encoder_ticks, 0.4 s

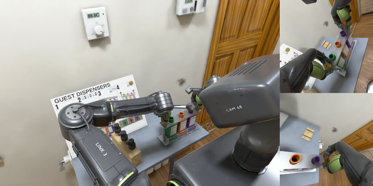R joints 99 68 -94 136 59 -92 93, 407 -270 1041, 0 1 -100, 90 -43 0, 16, tips 11 31 124, 23 59 122, 8 63 126, -9 41 58, -21 40 53. L joints 103 17 -97 116 64 -67 72, 402 -69 1041, 0 1 -100, -81 58 0, 15, tips 19 -32 124, 23 -62 125, 5 -62 125, -10 -41 58, -21 -41 52. Torso joints 453. Base. Camera -63 295 1625, 73 -37 -58, -48 -87 -4
3172,2818,983,3598,2715,998,3106,16,11,31,124,23,59,122,8,63,126,-9,41,58,-21,40,53,3218,2243,941,3370,2778,1286,2863,15,19,-32,124,23,-62,125,5,-62,125,-10,-41,58,-21,-41,52,453,0,0,2048

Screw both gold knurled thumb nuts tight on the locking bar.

3163,2753,986,3577,2731,888,3261,1,21,62,110,22,57,122,5,40,114,-10,42,56,-21,41,51,3206,2272,948,3365,2809,1350,2739,0,14,-61,111,21,-46,119,5,-48,118,-11,-42,56,-22,-42,51,453,0,0,2048
